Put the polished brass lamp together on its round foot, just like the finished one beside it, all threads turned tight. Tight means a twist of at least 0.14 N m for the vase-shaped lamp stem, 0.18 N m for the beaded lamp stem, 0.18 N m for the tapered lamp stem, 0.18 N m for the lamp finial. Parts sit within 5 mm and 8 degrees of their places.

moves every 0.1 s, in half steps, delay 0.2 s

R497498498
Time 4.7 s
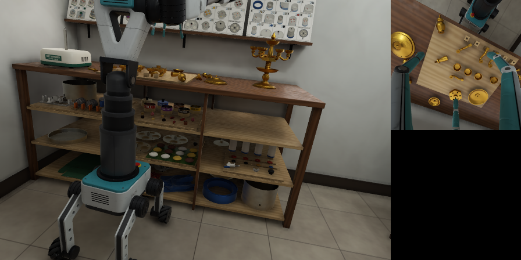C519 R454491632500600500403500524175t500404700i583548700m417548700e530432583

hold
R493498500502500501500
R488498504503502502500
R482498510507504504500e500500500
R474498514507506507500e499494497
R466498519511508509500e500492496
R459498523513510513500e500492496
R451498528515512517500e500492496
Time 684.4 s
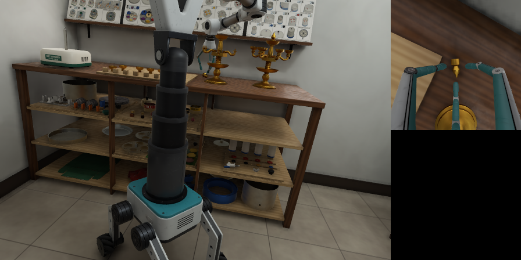C519 R521538688500596528597506478057t500465700i530518700m470517699e570444596

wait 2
R500514500
R502532504500498500500
R501544506
R500540507
R500528504
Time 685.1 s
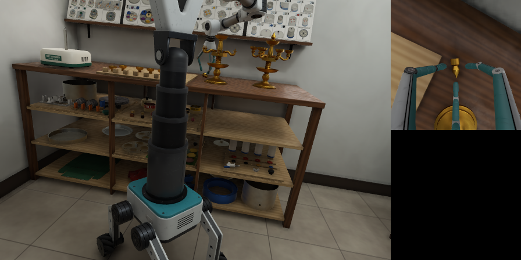C519 R521543688500596527598506479057t500465700i530518700m470517699e569446597

R501514503
hold
R499498497
hold
hold
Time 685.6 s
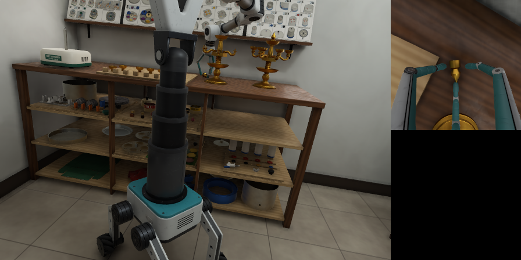C519 R521547689500596528598506479058t500465700i530518700m469518699e568448598

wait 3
R498500496501508503500
R499502494501514506500
R499500494501514503500
hold
R498498496500502500500
Rm499501501
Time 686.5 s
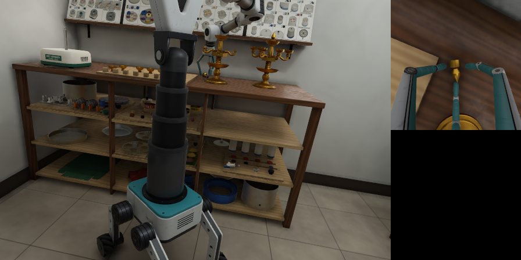C519 R521548689500596528596508472057t500465700i530518700m470517699e568448598

Rm498501501
Rt500503500i498499500m501499501
Rt500505500i496497500m504497500
Rt500505500
Rt500505500i496497500m504497500
Rt500505500i495498500m499500500
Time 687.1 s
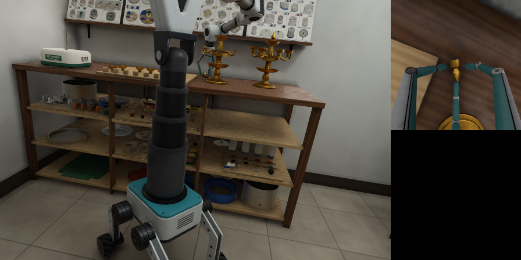C519 R521548689500596528596508472049t500469700i527515700m473516700e568448598

Rt500505500i495498500m499500500
Rt500505500i495498500m499501500
Rt500505500i496497500
Rt500505500i496497500
Rt500501500i496497500
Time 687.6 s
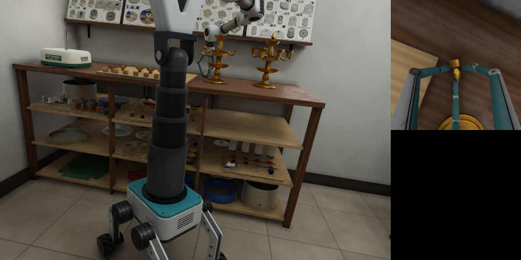C519 R521548689500596528596508472040t500476700i521512699m474515699e568448598

Rt500499500i496498500
Ri496498500
Rt500502500i498499500m502499500
Rt500511497i489494496m512493497
Rt500518494i480489491m521488493
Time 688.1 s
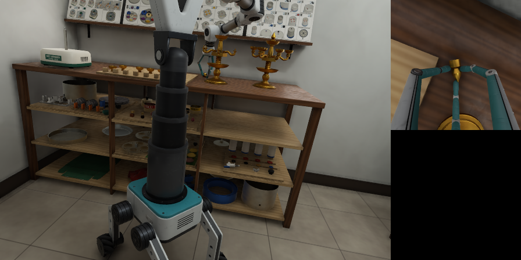C519 R521548689500596528596508472035t500477700i517509700m474515700e568448598

Ri480489492m519489494
Rm516494495
R499492494t500509498i480489492m514497497
R500486493i480488492m514498497
R501476491
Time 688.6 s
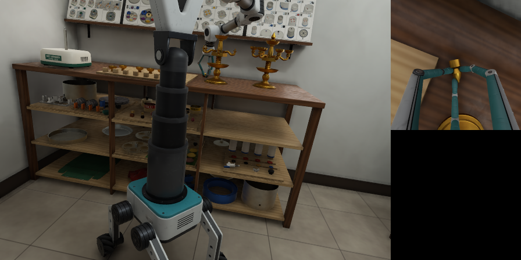C519 R521548689500596528596508472023t500486697i516508699m479508698e568448598

R499466490t500509497i479487491m516498496
R499460487t500512495i476485489m519496494
R500456486t500514495i473484488m522495493
R500460486t500514494i472483486m523494492
R500466488t500513495i471483486
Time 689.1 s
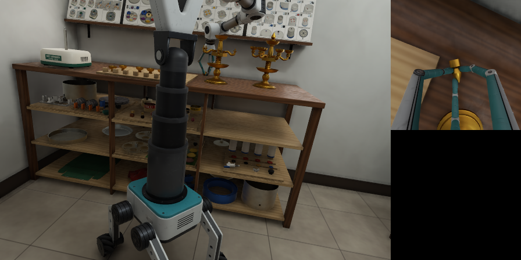C519 R521542687500596528596508472022t500487697i516508699m481510698e570445596

hold
R499488494i471485487
hold
hold
hold
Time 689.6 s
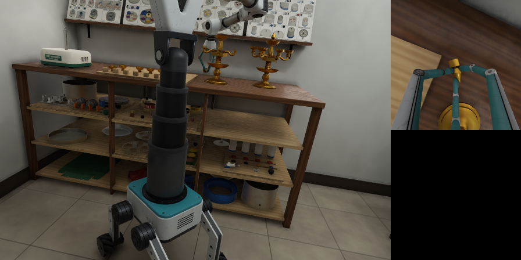C519 R521538686500596528596508472022t500488697i517507699m481510697e571444595

R500464496501504503500t501512496m521494493
R501430491500508507500
R500386488500522519500
R497362479498536532500
R486354467495550544500
R471356453491558551500t501512496i470486487m522495494
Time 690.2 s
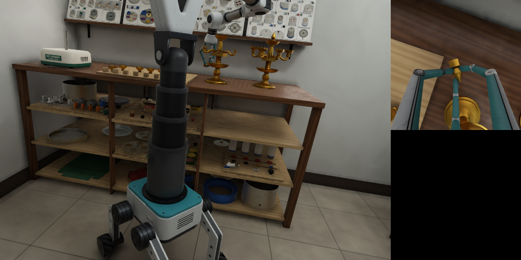C519 R520520684492596528589520458022t500488697i517507699m481510697e576438592

R448374433487564558500e549466453
R431394418481568564500e549470446
R416420405474570566500
R412440401467572569500t501511497m521494493
R409452397461570568500t501511497
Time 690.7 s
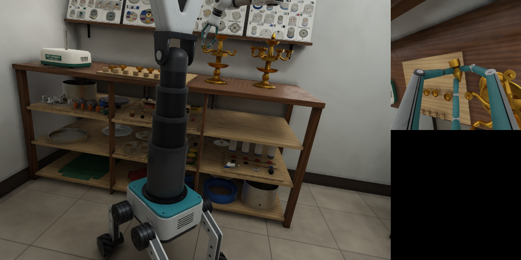C519 R505496669463589529542543420022t500488696i517507699m482511698e587429580

R417454397456568569500t501510497
R439444392451564569500t501510496i469487486
R471434393448560569500t501510496
R530428412444556569500t501510496e558496383
R585430438440552568500t501510497m520493493e562520366
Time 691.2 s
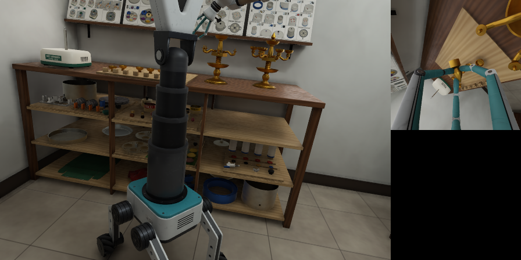C519 R489485649438573527483522404021t500489697i517508699m482511698e597422565

R628440471436548566500t501509497e553542373
R647450490437542564500t502509497e540546390
R652456500439534558500t502509497i468487486e526544419
R652458505442528553500t502509497
R644466505449522546500t502509497m520494494
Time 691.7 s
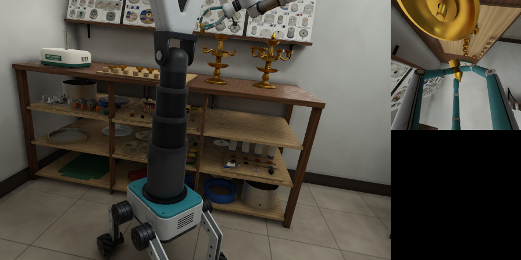C519 R513471641417549526454463420022t500488697i517507699m482511698e607428538

R630480505457516537500t502509497i468488486
R589508502473510523500t502509497
R545530500t502509497
R513532499t502509497
R501522498t502509497i468488485
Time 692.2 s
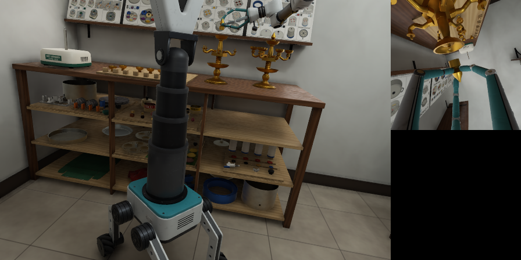C519 R537468642409533524459431440022t500488697i517508699m482511698e608431533

R497508498t502509497m520495493
Rt502509497
Rt502509497
Rt502509497
Rt502509497
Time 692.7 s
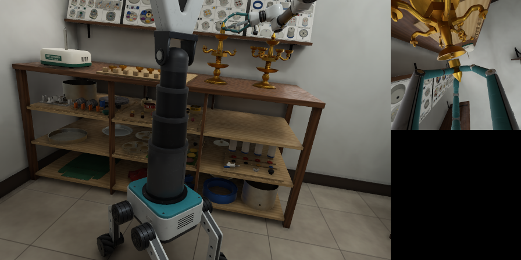C519 R538471642409533524459431440022t500488697i517507699m482511698e608432533

Rt502509497
Rt502509497
Rt502509497i467489485
Rt502509497
Rt502509497
Rt502508497
Rt502508497
Rt502508497
Rt502508497
R497498501t502508497m521496493
Rt502508497
Rt502508497
Rt502508498
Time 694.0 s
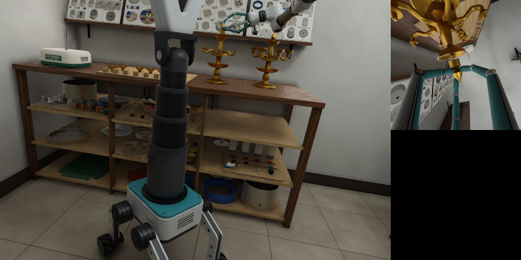C519 R537471642409533524459431440022t500488696i517508699m482511698e608432534

Rt502508498
Rt502508498i466489485
R497500498497500501500t502508498
R497504498496498502500t502508498
R496508500494496501500t502508498
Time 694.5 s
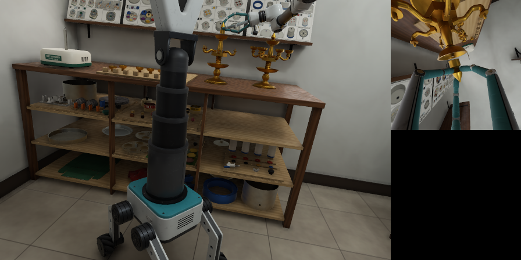C519 R537471642409533524459431440022t500488697i517508699m482511698e608432534

R497508501t502508498
R497508501t502508498
R497508498t502508497
R497508498t502508497
R497508498t502508497
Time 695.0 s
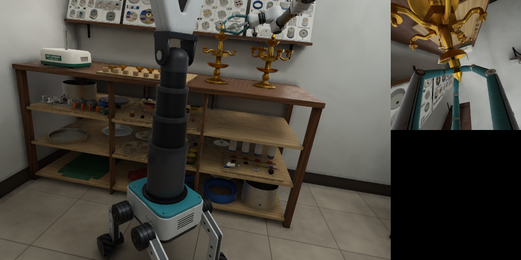C519 R537474642408533522461429441022t500488697i517508699m482511698e607432536

R498508499t502507498
R499508497t502507498
R499506497t502507498
Rt502507498
Rt502508497
